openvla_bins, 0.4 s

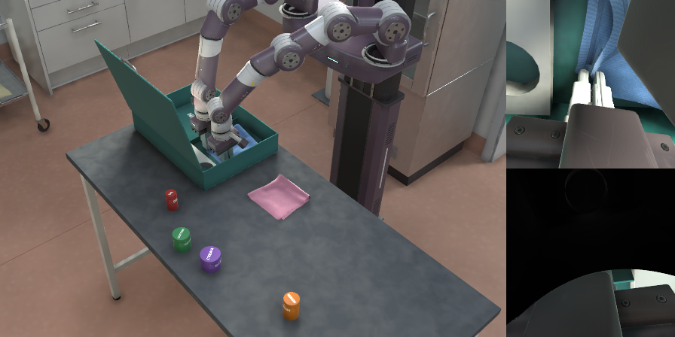R -155 -85 2046, 1 74 67, -78 43 -46, 7. L -84 -24 1975, 9 69 72, 77 -51 39, 7. Base. Camera 1317, 0 -75 -66

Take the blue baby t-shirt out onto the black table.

129 120 123 128 128 128 21 131 120 123 126 127 130 19 128 128 128
